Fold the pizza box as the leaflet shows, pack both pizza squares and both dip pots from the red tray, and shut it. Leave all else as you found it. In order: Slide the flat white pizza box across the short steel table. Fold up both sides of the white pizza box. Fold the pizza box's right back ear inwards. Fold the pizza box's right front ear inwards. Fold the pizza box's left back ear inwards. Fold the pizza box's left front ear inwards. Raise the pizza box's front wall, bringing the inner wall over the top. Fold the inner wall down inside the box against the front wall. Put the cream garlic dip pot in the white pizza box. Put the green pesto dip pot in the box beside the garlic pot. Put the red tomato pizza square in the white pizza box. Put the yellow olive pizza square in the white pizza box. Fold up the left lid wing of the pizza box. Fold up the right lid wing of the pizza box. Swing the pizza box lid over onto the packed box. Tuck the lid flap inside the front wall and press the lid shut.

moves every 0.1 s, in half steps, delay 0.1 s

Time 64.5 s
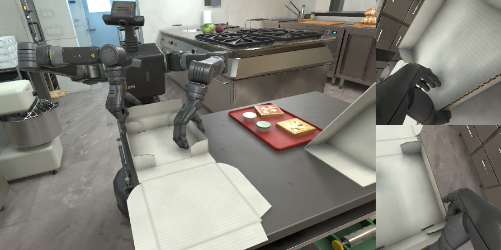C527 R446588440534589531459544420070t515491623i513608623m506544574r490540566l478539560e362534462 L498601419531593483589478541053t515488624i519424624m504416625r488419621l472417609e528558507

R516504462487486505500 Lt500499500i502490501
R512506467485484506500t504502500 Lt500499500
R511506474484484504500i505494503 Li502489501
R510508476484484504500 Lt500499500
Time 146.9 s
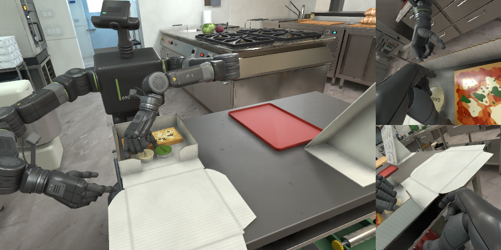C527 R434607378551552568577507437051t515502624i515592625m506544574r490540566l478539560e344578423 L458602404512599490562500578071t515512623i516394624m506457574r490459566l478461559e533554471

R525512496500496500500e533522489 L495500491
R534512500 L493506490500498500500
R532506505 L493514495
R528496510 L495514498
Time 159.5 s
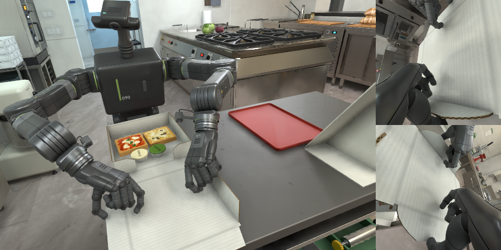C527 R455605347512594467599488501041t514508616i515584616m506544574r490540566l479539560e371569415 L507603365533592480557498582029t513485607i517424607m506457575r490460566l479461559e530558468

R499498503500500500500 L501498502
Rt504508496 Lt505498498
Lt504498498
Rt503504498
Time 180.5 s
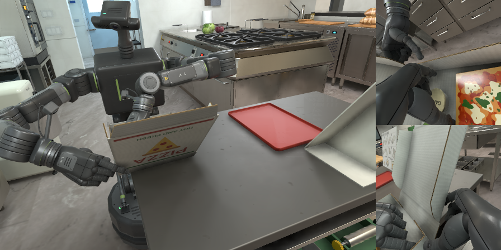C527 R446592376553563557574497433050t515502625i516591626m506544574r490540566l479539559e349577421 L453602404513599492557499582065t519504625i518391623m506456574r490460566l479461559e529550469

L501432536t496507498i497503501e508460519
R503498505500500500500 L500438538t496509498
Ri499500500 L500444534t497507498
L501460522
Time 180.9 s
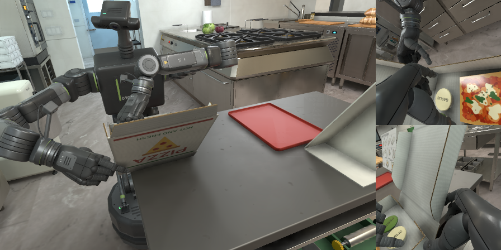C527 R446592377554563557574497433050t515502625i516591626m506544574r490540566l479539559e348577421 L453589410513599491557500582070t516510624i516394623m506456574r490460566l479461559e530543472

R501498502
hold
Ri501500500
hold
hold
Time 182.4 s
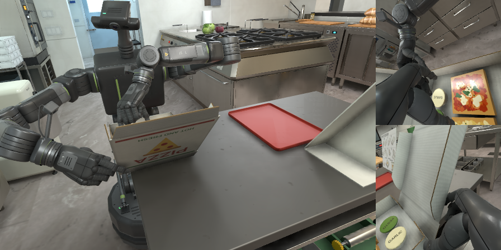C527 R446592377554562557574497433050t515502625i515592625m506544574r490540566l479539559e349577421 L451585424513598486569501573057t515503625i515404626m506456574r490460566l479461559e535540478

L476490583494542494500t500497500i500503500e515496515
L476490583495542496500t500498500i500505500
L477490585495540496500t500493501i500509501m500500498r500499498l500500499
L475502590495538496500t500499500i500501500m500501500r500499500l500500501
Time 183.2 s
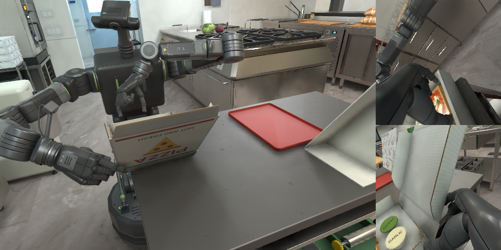C527 R446592377554562557574497433050t515502625i515592625m506544574r490540566l479539559e349577421 L442587452510596473594500535049t515497625i515409626m506457574r490459566l479461560e538540480

R503496501 L506546490
R506482490495500503500 L510522476497500499500
R509468479488500504500 L512508471495500498500
R506458486483494507500e525464487 L514500470492500498500
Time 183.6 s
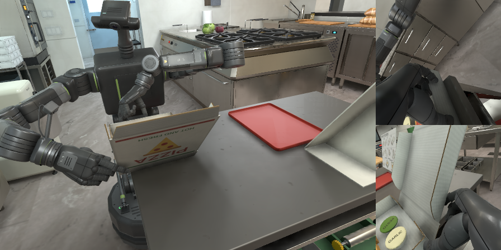C527 R446591376553563556574497433050t515502625i515592625m506544574r490540566l479539559e349577421 L443597451510596473594500534050t516498625i515409626m506456574r490459566l479461560e539546479

R501456502479486511500 L514498470491500496500
R496458518474482514500 L511498474489500497500t498500500
R495464525469480514500 L511498474489502497500t497500500
R494474531468482512500 L511498474490502498500
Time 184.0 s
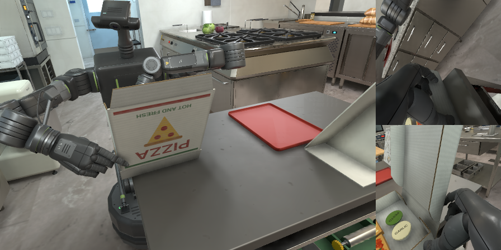C527 R446584375545573551579494439050t515502625i515592625m506544574r490540566l479539559e353570419 L445597445512594468594499535051t517498625i515409626m506456574r490459566l479461560e539546479

R494480531466480513500 L511498474491500496500
R494488528468480512500i501498500 L511498474491500496500t495499500
R495494525469482514500 L509498475491500496500t495499499
R495502525471484513500 L507498483t498497500i500502500
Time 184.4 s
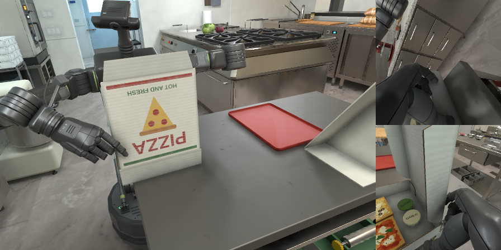C527 R444581379533586539587489451051t515502625i515593625m506544574r490540566l479539559e351566420 L447597440514592463594499534051t516499625i515409626m506456574r490459566l479461560e540547479

R497504529471486513500i501496501 Lt499492500i500507500m500500498r500500498l500500498
R497508529470488512500 L502498499t499489501i500509501m500500497r500500497l501500497
R500510530470490512500i502494501 Lt498492500i499506500m500500497
R499512528471492509500i503493501 Lt498498500i499501500m500500497r500500497l501500497
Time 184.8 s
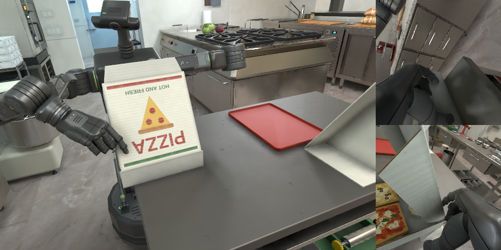C527 R443582382523594524591488461052t515502625i513596625m506544574r490540566l479539559e348564421 L447597437515591461594499534044t517494625i516413626m506456572r490459565l479461558e540547479

R501512527472494508500i503492501 L508500502t498502500i499499500m500500497
R500508518480496506500i503493501e486492508 L537498514t498507500i499495500m500500499r500500499l500500499e533500532
R501506511i503493501 L571496528503500501500t498515500i499487500m500500503r500500502l500500502e562506569
L601494541504500503500t499518498i499484498m500500505r499499503e580514603
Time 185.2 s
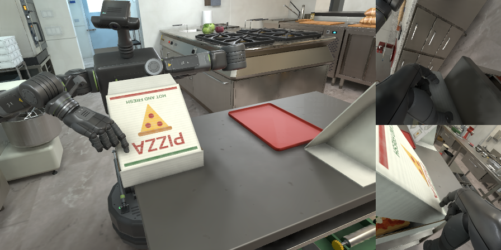C527 R442584386518598507593486466051t515502625i515593625m506544574r490540566l479539559e345563422 L449597438515591461594499534044t516493625i516411626m506456569r491460562l479461556e541548481

L611494547506500503500t500514498i499487497r500500502e582524620
R500502504i501495501 L610494550i499492497r500500502l500500502e576528630
R500504504 L609494548505498502500i500497499e562528634
R508506511501500502500i500497501 L609494548505498502500i499500500
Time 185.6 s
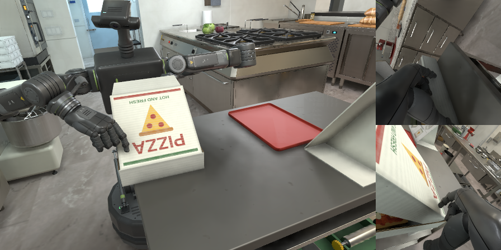C527 R443584386517598506593486467049t515502625i516590626m506544574r490540566l479539559e344562422 L471596447513592463594500534072t515512623i515394624m506456574r490460565l479461558e559553508

R515510519499502503500 L608492549508498502500l500500501
R514516522 L605488548509494504500
R507520517i500499500 L597480541510488506500
R499522512i500501500 L572468529512478510500i501500500
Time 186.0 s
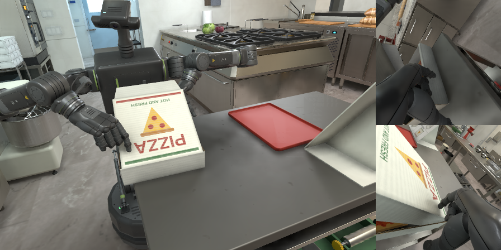C527 R445585388517598505593486466048t515502625i516588626m506544574r490540566l479539559e345562422 L489595455512593467593500535072t515512623i515394624m506456574r490460566l479461560e564558528

R498524508i500502500 L545460517516470512500
R497522506 L524456507516464514500
R497520506i501502500 L518456504516464514500
R498518505 L514456504515464515500
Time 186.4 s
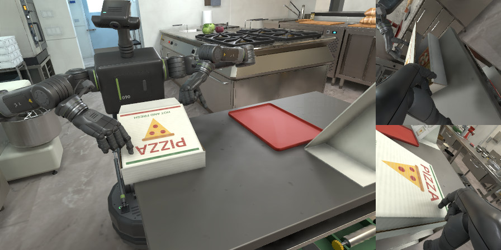C527 R445589390517598505593486466049t515502625i515589626m506544574r490540566l479539559e344564423 L499589459510597476586504551071t515512623i516396624m506456574r490460566l479461560e564559539

R500516504i500502500 L511458503514466513500
R499512503 L505472502509478509500
Ri500502499
L501496502500498500500
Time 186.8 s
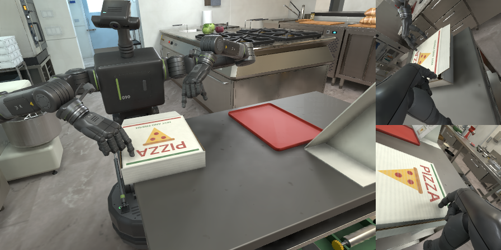C527 R444591390517598505593486466050t515502625i515591626m506544574r490540566l479539559e343565423 L502582460505599487573505568071t515512623i516397625m506456574r490460566l479461560e564557539

hold
L499498503
L482498492501498502500
Re504500498 L455496474504492503500e496470446
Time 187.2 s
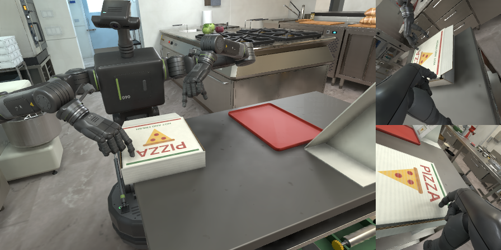C527 R444591390517598505593486467050t515502625i515592625m506544574r490540566l479539559e343565423 L502582460505599487572505569071t515512623i516397625m506456574r490460566l479461560e564557539

L426494460506486503500e489452411
R500502500500500500500 L410492450506482503500
Ri500500501 L405492449506482503500
L404492447506482503500
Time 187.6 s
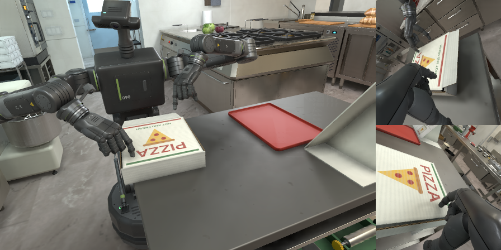C527 R444591390517598505593486467051t515502625i515592625m506544574r490540566l479539559e343565423 L491581453504599491567504575071t515512623i516397625m506456574r490460566l479461560e563550525

L401492446506482503500e448446381
L403492445507480505500e437442391
L407500448507482505500e433452400
L411512452506482503500
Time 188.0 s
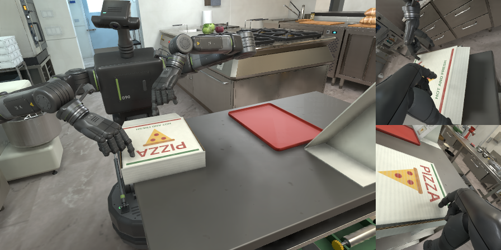C527 R444591390517598505593486467050t515502625i515592626m506544574r490540566l479539559e343565423 L472580443503600496557502582071t515512623i516397625m506456574r490460566l479461560e554540503

L430532462505486502500
L459548479
R511488499497496504500i500500499 L486552494497496504500
R526466493494490506500 L500538504489500508500
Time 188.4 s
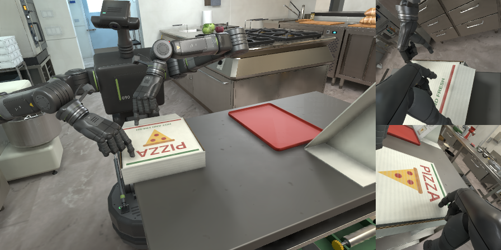C527 R444591390517598505593486467051t515502625i515592626m506544574r490540566l479539559e343565423 L459585435502600501549498587071t515512623i516397625m506456574r490460566l479461560e543536488

R549456485489480506500 L505522509480500513500
R567466480486472508500 L507512510470500516500
R578484477482468509500 L507512510468500517500
R583492474481466510500e603484477 L509512509470500516500
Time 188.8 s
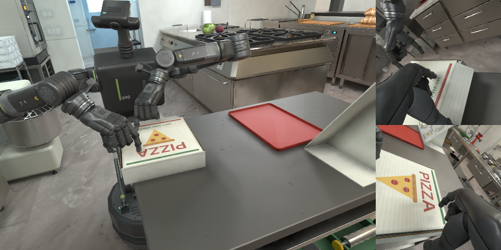C527 R453585387512599500597488481050t515502625i515592625m506544574r490540566l479539559e357562418 L458590435494599487548514586071t515513623i516397625m506456574r490460566l479461560e548543492

R583492474480466509500e604484483 L508514507474500516500t500499500
R582492475480466509500e605484489 L507512505478500514500
R581494473480466509500e609486496 L503510510
R582496472480466509500 L498504517496502502500t499495501
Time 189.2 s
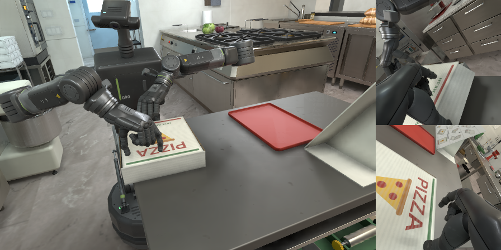C527 R467585382508599491600492502050t515502625i515592625m506544574r490540566l479539559e372559416 L459590436486596474547529584074t516516622i516397625m506456574r490460566l479461560e552548495

R569516477489470508500 L492498527505502497500t499496502
R547546486501478506500 L487490532508500494500t499497501e489468497
R519560501510490506500 L487480527510500493500
R500548516514496506500 L490474515511500492500t499499500
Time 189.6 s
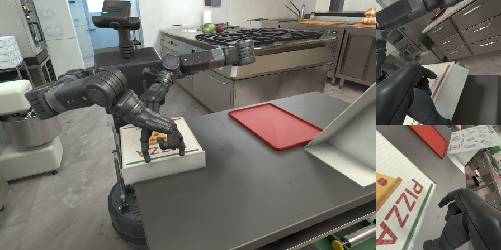C527 R480588377505599485598499522050t515502625i515592625m506544574r490540566l479539559e392559417 L458590440487596476547527584070t515512623i516397625m506456574r490460566l479461560e552546495

R493524522511500503500 L495476498511500494500t500501500
R494510514507500501500 L500486484
R497502506 L506492477498500501500t501501500
L507496476495500503500
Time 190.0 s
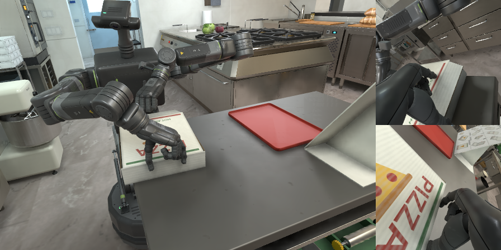C527 R480595380502600493597499523051t514502624i515592625m506544574r490540566l479539559e393562417 L457587441491598482548520586070t515512623i516396624m506456574r490460566l479461560e549541495

Rt502499500 L508494477487500500500
L507492476478496496500t498498500
Ri500500501 L507490478473494492500t495496501
Rt505500500 L504492482476494488500t493493502
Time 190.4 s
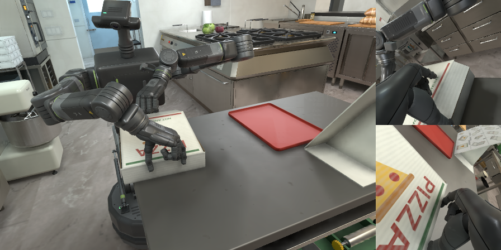C527 R480595380502600493597499523051t512502624i515592625m506544574r490540566l479539559e393563417 L459586436490596476547526584076t520518621i516396624m506456574r490460566l479461560e550542495

L503494485479494486500t491491503
Rt506500500 L502494483481494485500t490489503
Rt504503501i501497501m500500499 L501494481479492482500t490487504e478486476
Rt504508501i502492501m500500497r500501498l500501498 L502496478474490477500t491487503e471480470
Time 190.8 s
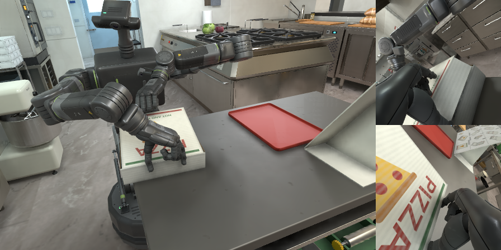C527 R480595380503600493597499523051t512502624i514593626m506544574r490540566l479539559e394563417 L460585433499593462545534582077t518518621i516396624m506456574r490460566l479461560e548542492

Ri502493501r500500497l501500497 L503498476472488472500t492487503e460482460
Rt504510500i502490500m500500497l501500497 L504500473475486470500t493487503
Rm500500497r500500497l501500497 L500502475487488471500t492487503
Rt504504500i502495500m500500497r500500497 L497508481501492472500t493487503m500500503
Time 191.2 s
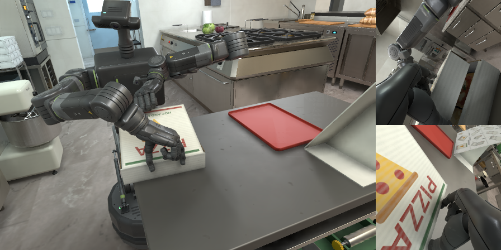C527 R480595380503600493597499523042t511508624i514587626m506544571r490540563l479539557e394562417 L462584428519583448545540580074t516515622i516396624m506456571r490460566l479461560e539537483

Rt504499500i501500500m500500497l500500498 L495510487514496475500t492487503
Rt503497500i501502500m500500497r500501498l500501498 L495510491521498480500m500500504
Rt503496501i501503500m500500499l500501499 L494512497523500483500
Ri501503500m500500501r500501500l500501501 L493512499522502486500t496494501
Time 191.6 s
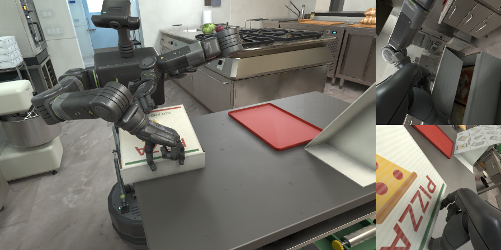C527 R480595380503600493597499523041t512508624i514586626m506544568r490540560l479540554e394562417 L462585426531583454546529584067t513508624i515394624m506456574r490460566l479461560e534534480

Rt503496500i501503500m500500502r500500502l500500502 L494512506526502489500t497497500m500500499
Ri501503500m500500503l500499502 L492510511533502494500t497498500e487486498
Rm500500503r500500502l501499502 L492510515536502499500t496499500e494490501
Rt503497500i500502500r500500502 L492508515535502502500t495498500i504501501
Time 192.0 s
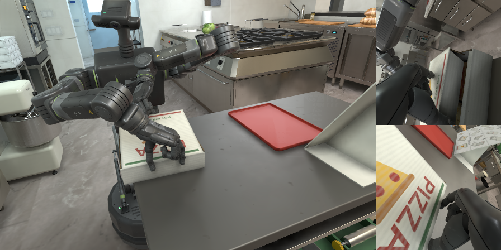C527 R480595380502600493597499523045t512506624i515588626m506544569r490540562l478540556e394562417 L461588427537587467548513587068t515508624i512393623m506456575r490460566l479461560e531531479

Rm500500502l501500502 L492506515530504502500t495497500i505502501
Ri500501500r500500502 L494506514530502502500t496497500i505502501
Rl500500501 L495504512523502501500t500501500
Rm500500501 L498504508516500500500t504505499
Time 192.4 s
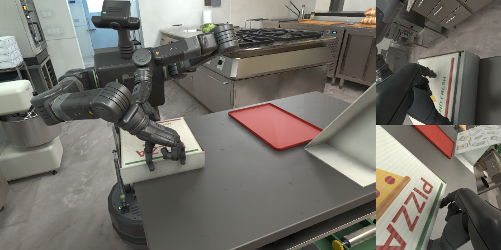C527 R480595380502600493597499523048t514504624i515590626m506544572r490540564l479539558e393563417 L459589430535592485549496587066t511507624i516394624m506456574r490460566l479461560e531531479

Rt501499500 L498502505508500498500i500501501
hold
R499498503i500501500 Lt501502500
Li500502501
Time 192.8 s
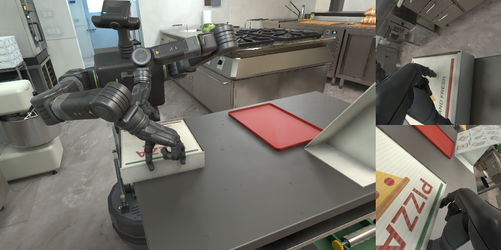C527 R480595380502600493597499523048t514504624i515590626m506544573r490540565l479539558e393563417 L459590431535593491549490587071t514511623i516393623m506456574r490460566l479461560e530531478

hold
Rl500500501
Li500502501
hold
R496498502
Li500503501
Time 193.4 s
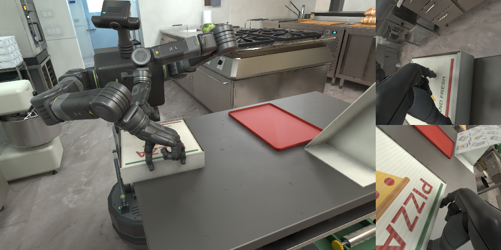C527 R480595380502600493597499523049t514504624i515591626m506544573r490540565l478539559e393563417 L459590431535593491549490587072t515512623i516394624m506456574r490460566l479461560e530531478

hold
hold
R474500480 L501480502
R444500459 L505460502
R410502450 L522434504500500500500i500501500
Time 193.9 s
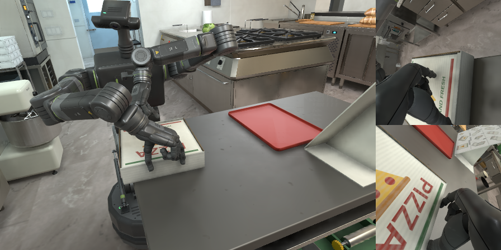C527 R479595379502600493597499524049t514503624i515591626m506544573r490540565l478539559e393563417 L459589432535593492549490587071t515512623i516395624m506456574r490460566l479461560e530531478

R392502460t500499500i500501500m500500502r500500501e430504492 L548424509i500498499e537480553
R382502465 L582430513
R384500469500504500500m500500501r500500501 L607444518
R405502483506516499500 L620458520
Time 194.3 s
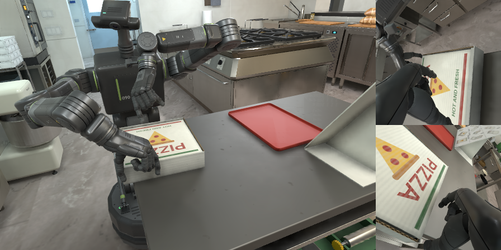C527 R460596370503600493597499523050t515503624i515592626m506544574r490540565l478539559e380564415 L467577432535593491549490587071t515512623i516395624m506456574r490460566l479461560e536527487

R432504495512528496500 L622462521
R455502508512536493500 L624460520e564530591
R468500512514540492500e434508512 L624460520
R477498517514540492500 L622460521
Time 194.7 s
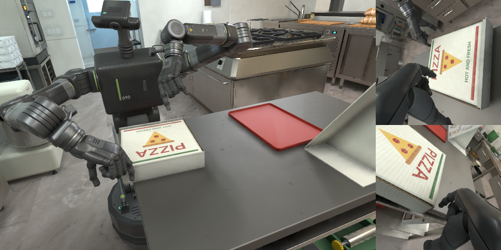C527 R445597369505600499600495505050t515502624i515592626m506544574r490540566l478539559e362567417 L493569436535593491549490587072t515512623i516395623m506456574r490460566l479461560e553534508

R483498516514540492500 L620460520
R487502518513540491500 L611464518
R487502518513540491500 L596468515
R487502518513540491500 L559478509
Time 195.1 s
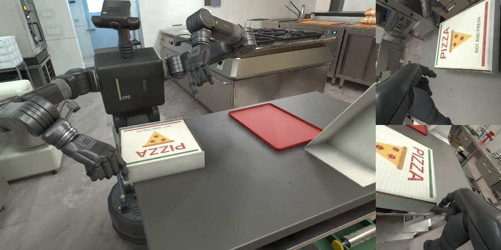C527 R442597371510599505598491481050t515502624i515592626m506544574r490540566l478539559e355568418 L513562440535593491549490587072t515512623i516394623m506456574r490460566l479461560e558539518

R487500518512538493500 L523490506
R487500518512538493500
R487500518514540492500e463492515 L498498501
R488500520513540491500e463490515
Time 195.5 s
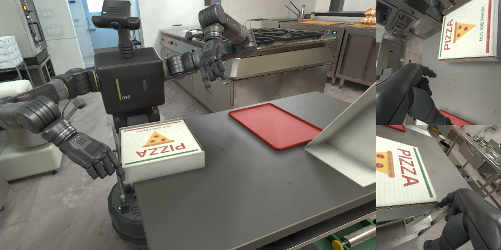C527 R440597375517598510589489457050t515502624i515592626m506544574r490540566l478539559e347568421 L520560441535593491549490587072t515512623i516394623m506456574r490460566l479461560e560542522

R488500520513540491500 Le497494499
R488500520514540492500
R488500520514540492500
R491502521514540492500
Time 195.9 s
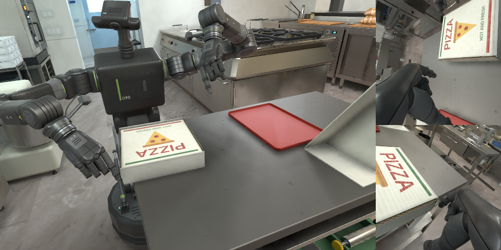C527 R438598379526596513572490431050t515502624i515592626m506544574r490540566l478539559e338566425 L520560441535593492549490587072t515512623i516394623m506456574r490460566l479461560e560541522

R491502521514540492500
R493502522514540492500
R495502525514540492500
R502502529511540492500
